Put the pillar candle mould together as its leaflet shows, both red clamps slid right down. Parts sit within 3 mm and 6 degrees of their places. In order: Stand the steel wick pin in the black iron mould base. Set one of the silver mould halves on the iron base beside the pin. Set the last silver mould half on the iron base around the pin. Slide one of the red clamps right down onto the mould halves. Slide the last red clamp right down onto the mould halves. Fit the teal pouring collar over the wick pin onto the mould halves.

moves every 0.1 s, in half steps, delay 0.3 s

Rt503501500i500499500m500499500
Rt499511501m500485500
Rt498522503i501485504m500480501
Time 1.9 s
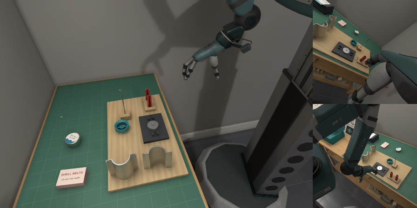C540 R539597397500600500400500509096t515488623i521606624m504606625e526467402

Rt498525502i502480504m499485502
Rt500523500i503480503m499481498
Ri501480501m500481497
Ri499480499m501482496
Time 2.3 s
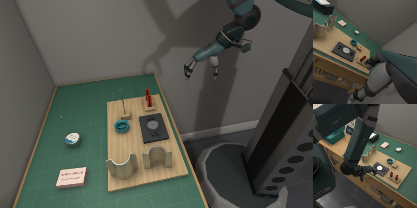C540 R539597397500600500400500509069t514507626i522593628m504589626e526467402

Ri498481498m501483495
Ri498481496m501484494
Ri498481495m500486495
Ri499484494m500487495
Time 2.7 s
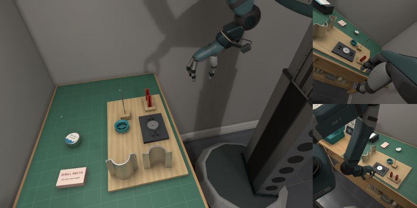C540 R539597397500600500400500509034t515521625i523571628m504569623e526467402

Ri499489495m500488495
Ri500494496m501488495
Ri499495496
R492498499i500496496
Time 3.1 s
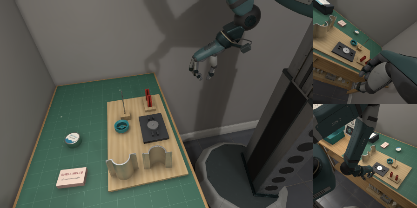C540 R539597397500600500400500509013t515521625i521548622m504551616e526467402

R480498500500500498500i500496496m500499499
R451494500499498496500i500497497
R416490498499496494500
R390488497500496490500
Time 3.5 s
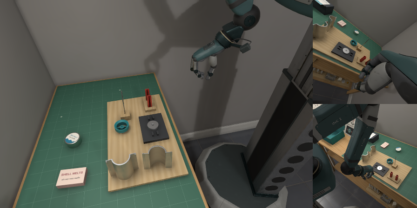C540 R538597397500600500400500509005t515521625i520542617m505541612e526467402

R378486497500496488500i500500499
R374484498500496490500
R371484496500496490500
R373488494500498488500
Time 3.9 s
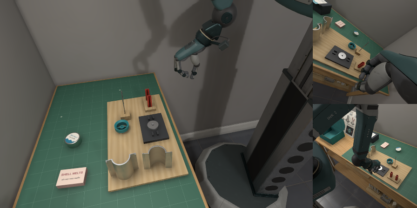C540 R517595397507600499400507507004t515521625i520540614m505541612e530453400

R373492494500498488500
R373498494500498488500
R373504494500498488500
R377510493500498488500
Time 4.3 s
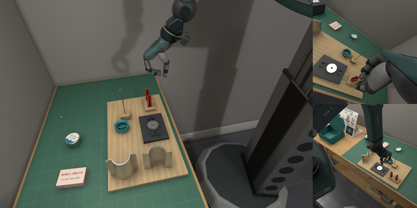C540 R491593396515599499401515505004t515521625i520540614m505541612e532450398

R383516492500498488500
R408516494500498490500
R440512496
R471506499500500498500
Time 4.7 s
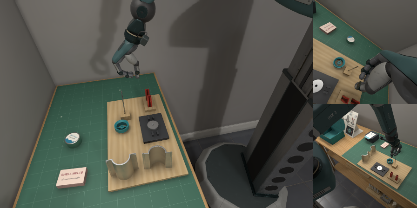C540 R469594395524597499403524503004t515521625i520540614m505541612e528457397

R490502500500500500500
hold
hold
R502502500t500499500
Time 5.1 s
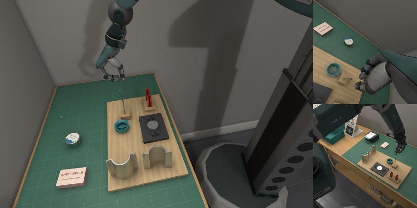C540 R458596394528596499404528502004t515521625i520540614m505541612e525468397

R502510498t500498500
R503524493500498500500
R502544487500496500500
R501558484
R502558487
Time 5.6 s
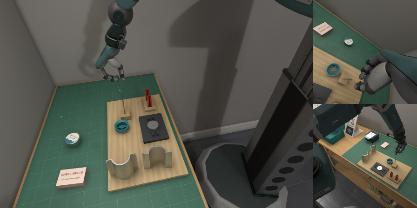C540 R458598394528596499404528502005t515520625i520540614m505541612e525470396

R501548494500498502500
R504536497
R508528499
R504516499
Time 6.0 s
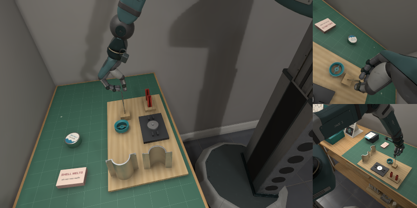C540 R458609392528596500404528500006t515520625i520540614m505541612e523479395

R504510499
hold
hold
hold
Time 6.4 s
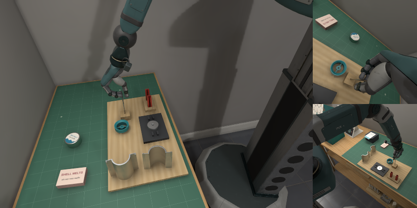C540 R459614391527596500404527500006t515520625i520540614m505541612e523482395

Rt497502501
hold
hold
Rt500505500
Rt501506500
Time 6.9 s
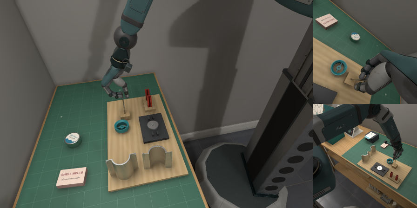C540 R459614391527596500404527500006t513520625i520540614m505541612e523483395

Rt501506500
Rt501506499
Rt501506499
Rt501506499
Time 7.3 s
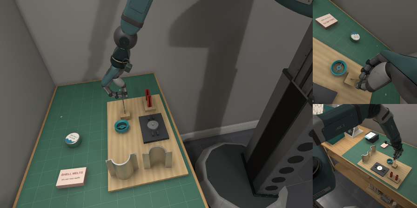C540 R459614391527596500404527500000t513525626i520540614m505541612e523483395

hold
hold
Ri500499500
R500498500
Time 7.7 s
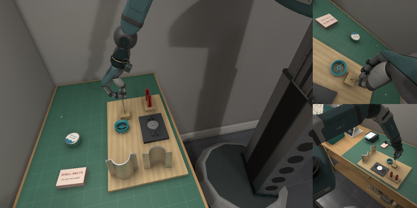C540 R459614391527596500404527500000t514531625i520540614m505542612e523483395

R498492498m500499500
R498484498m500499499
R498470498m500498499
R500474500
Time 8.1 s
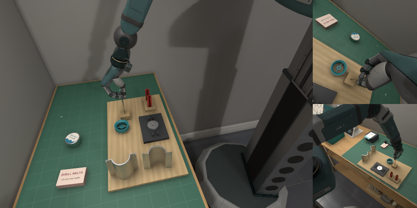C540 R459613391527596500404527500000t514532625i521540614m505542612e523482395

hold
Rm500499499
R500500500m500500499
R510484496m500501500
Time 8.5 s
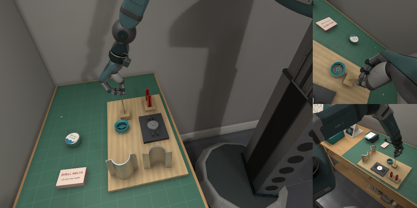C540 R459609391527596500404527500000t514532625i521540614m505541612e523478395

R521464490500498500500
R541452479500496500500
R563456467500494500500
R584476457500490500500
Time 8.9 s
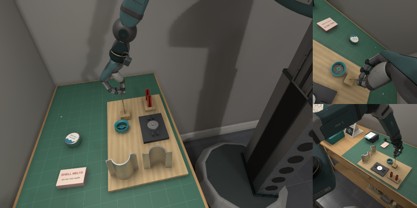C540 R460607390527596500404527500000t514532625i521540614m505542612e523477395

R595500451500488500500
R591518451500488498500m500499500
R576524458500490498500
R554518470500492498500
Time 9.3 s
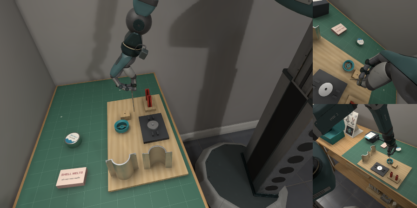C540 R474600383526596502404526494000t514532625i521540614m505542612e526464391

R531510482
R515504491m500499499
hold
hold
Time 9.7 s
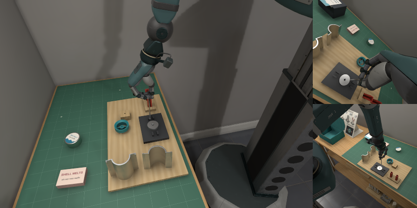C540 R488604376527596504404527488000t514532625i521540614m505541612e527462385

R499504496498506498500
R501510492495510497500
R501514492495510497500
R501514494497508496500
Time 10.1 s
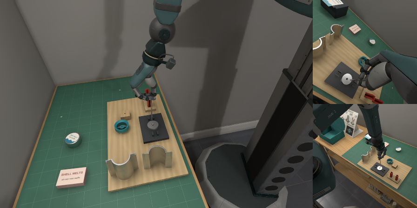C540 R489604375527596503405527488000t514532625i521540614m505541612e528462384

R502514498
R500514500
R500512500m500500501
R500510500m500500501
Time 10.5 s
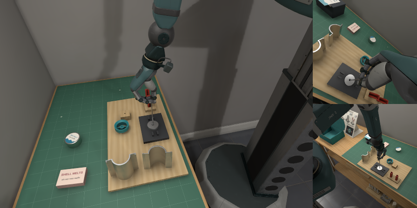C540 R489608374530596499405529494000t514532625i521540614m505541612e527465384

R500506500
Rt500503500m500500499
hold
Rm500501500
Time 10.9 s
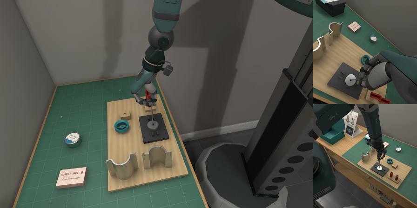C540 R489610374530596499405529494000t514532625i521540614m505541613e526466383

hold
R500502502m500499499
R500506502t501503500m500498499
R500510502
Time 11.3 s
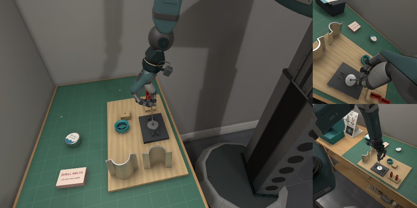C540 R489610374529596499405529494000t514532625i521540615m505542612e526467383

R500514500
R500512500
R500510500
Rm500498499
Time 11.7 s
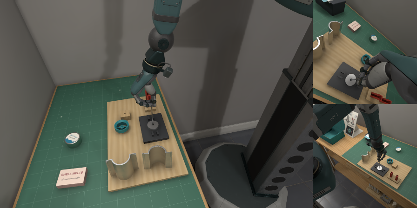C540 R489611374529596499405529494000t514533626i521540615m505542612e526468384

hold
hold
Rt503499500m500498498
Rt503495501
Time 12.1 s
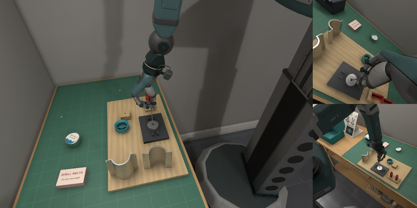C540 R489613374529596499405529494000t514533626i521540615m505541612e525470383

Rt504495501m500498498
Rt503495501
Rt501496500
hold
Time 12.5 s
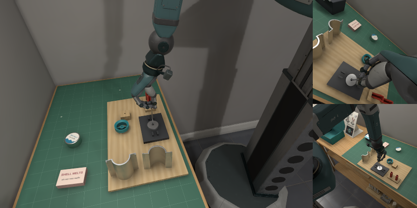C540 R489613374529596499405529494000t517529627i521540614m505539610e525470383

Rt499497500m500500499
Rt499496500m500501500
Rt499496500
Rt499496500m500501500
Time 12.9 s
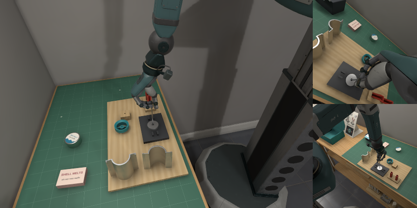C540 R489613374529596499405529494000t518525627i521540614m505539610e525470383

Rt499496500i499499499
Rt499496500m500500499
Rt499496500m500499498
Rt499496500m500498498
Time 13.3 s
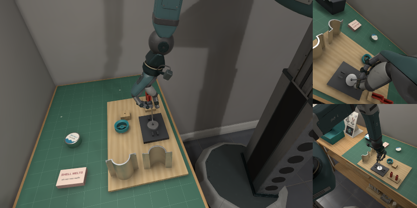C540 R489613374529596499405529494005t517520627i521540614m505540610e525470383

Rt498488498m501497496
Rt498488498m501496495
Rt498488498
hold
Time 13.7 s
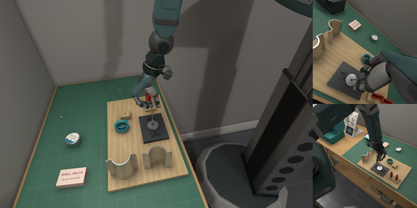C540 R489613374529596499405529494009t516516627i520539614m505539608e525470383

Rt500499500m500501502
Rt500503500m499502503
Rt501504500
Rt501504500m499506507
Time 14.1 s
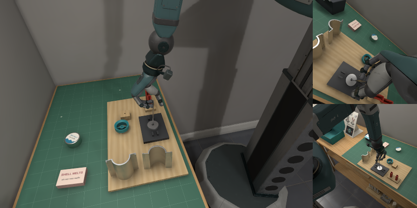C540 R489613374529596499405529494019t514503625i520539613m506536604e525470383

Rt501504500m500509508
Rm499509507
Rm499510507
Rm500510506
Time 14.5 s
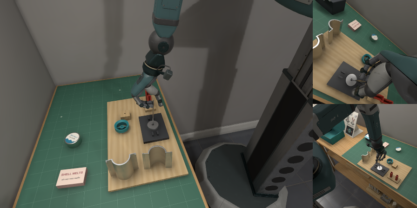C540 R489613374529596499405529494018t515507625i520539613m505540610e525470384

Rm500510506
Rm500511505
Rm500511505
Rm500510504
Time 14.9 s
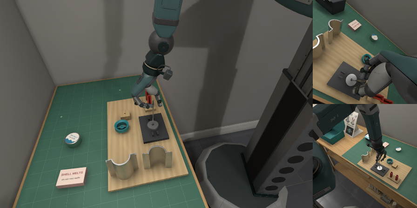C540 R489613374529596499405529494022t515509625i520539613m504553619e525470384

Rm500510502
hold
Rt500501500
hold
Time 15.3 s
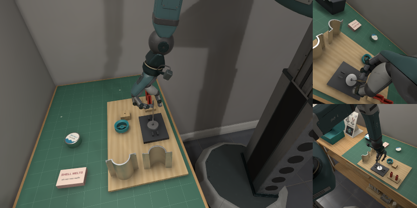C540 R489613374529596499405529494028t515510625i520539613m504566625e525470384

hold
R498498500
R496492501
R494472499
R493454495500498500500
R488446480504482499500
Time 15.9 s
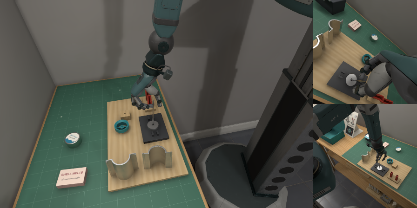C540 R489613374529596499405529494030t515510625i520539613m504571625e525470384

R484450456512460498500
R476472419520428497500
R470498389526402495500
R472520373528388495500
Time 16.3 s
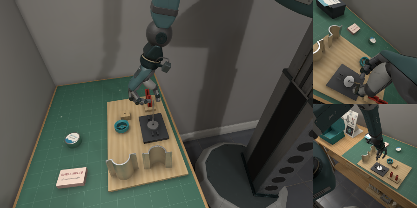C540 R487604372529596503405530487030t515510625i520539613m504571625e528461381

R473530371528386497500
R475534372526386497500
R478536374524386498500
R479536380522390498500
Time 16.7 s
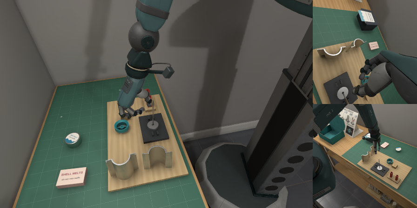C540 R481603354521592534428538441030t515510625i520539613m504571625e529466370

R479532392518400497500
R484520424512428498500
R490510455506456499500
R493502481502482502500
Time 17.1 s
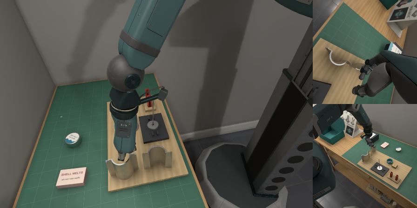C540 R475610329486584553492552415030t515510625i520539613m504571625e533485354

R497500494
hold
R500500500500500500500
hold
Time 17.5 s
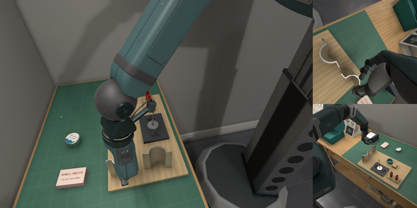C540 R472613318468581550523558422030t515510625i520539613m504571625e536497350

hold
Ri500501501m500493501
Rm500490498
Rm500489496
Rm500489495
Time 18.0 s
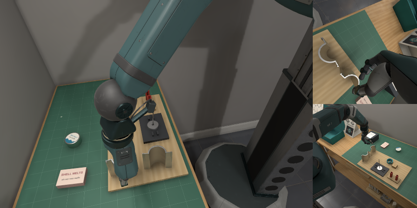C540 R471613318468581550523558422030t515510625i520539613m504571625e536497350

Rm500489495
Rm500490494
Rm501490494
Rm501490494
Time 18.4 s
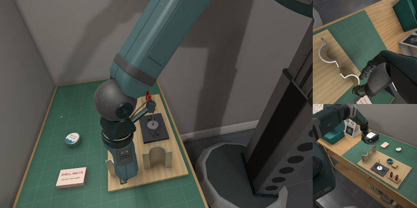C540 R471613318468581550523558421024t515510625i520539614m504559622e536497350

Rm500491493
Rm500493494
Rm500496495
Rt500499500
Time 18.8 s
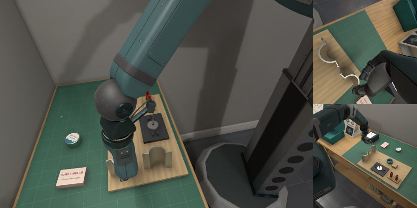C540 R471613318468581550523558421017t515511625i520540614m505546615e536497350

hold
R502510500
R502522500500498500500
R504542499
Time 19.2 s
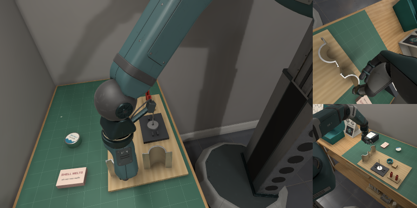C540 R471613318468581550523558421014t515510625i520540614m505539608e536497350

R502552498
R502556500
R500546500
R500530502
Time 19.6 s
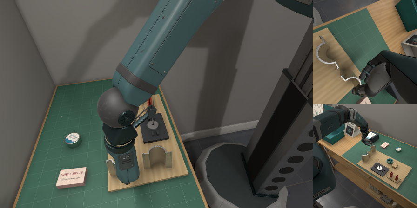C540 R472620318468581550523558422015t515510625i520540614m505539608e537506350

R500516502
R498506502
hold
hold
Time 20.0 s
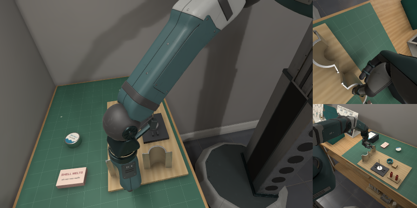C540 R472627318468581550523558422015t515510625i520540614m505539608e539515351

hold
Rt498513501
Rt497512501
Rt498513501
Rt498514500
Rt498516498i500499499
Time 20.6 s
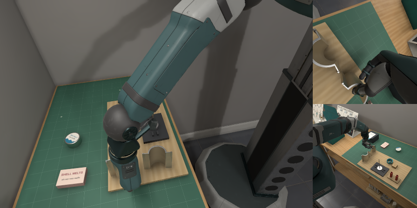C540 R472628318468581550523558422012t515512625i520540614m505539608e539516352

Rt499521496i500498497
Rt500524495i500495496m501497499
Rt501523494i499493495m501495498
Rt503522493i499492495m501493496
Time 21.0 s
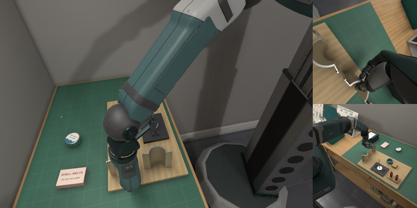C540 R472627318467581550523558422003t512523626i520542615m505540608e539516351

hold
hold
R500498500t504514498i500498500
R500492500i500498499
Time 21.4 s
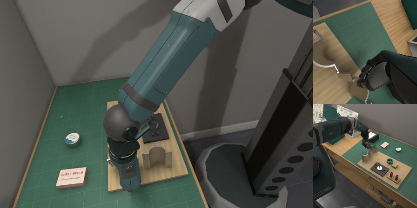C540 R472627318468581550523558422000t512529625i520541614m505541609e539516351

R498476502500502500500t505514498i499497499
R494458509498508500500i498495497
R486436533493528505500t503514497i497493495
R481424562487552506500t502514497i496492493
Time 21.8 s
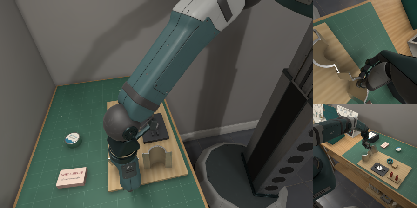C540 R472627318468581550523558422000t513528626i521541615m505541610e539515351

R482438597483574509500
R491468621479588508500
R504496635477594508500
R514512638475594508500
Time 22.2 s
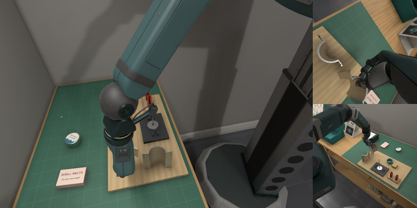C540 R470616324475582551506554416000t515528626i521541615m505540609e534496353

R524520636473594509500
R527520627473590509500
R523512595479570506500
R515506560487544504500
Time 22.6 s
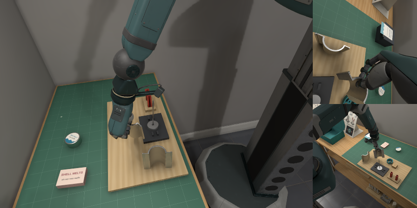C540 R472614353505591542442537427000t514528626i521540614m505540609e527479371

R505502530494520503500
hold
hold
hold
